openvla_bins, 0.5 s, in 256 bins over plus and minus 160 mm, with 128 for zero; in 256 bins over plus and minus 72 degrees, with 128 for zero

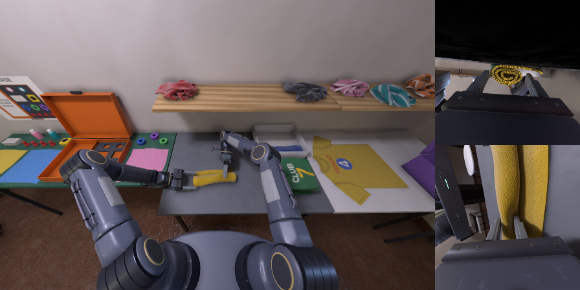R 42 173 831, -7 100 -4, -2 3 100, 28. L -133 202 821, 93 16 32, -11 -74 67, 82. Base. Head 0 48. Camera 774, 0 -67 -74

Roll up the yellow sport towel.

128 128 128 128 128 128 64 130 129 128 129 128 128 153 128 128 128 128 128
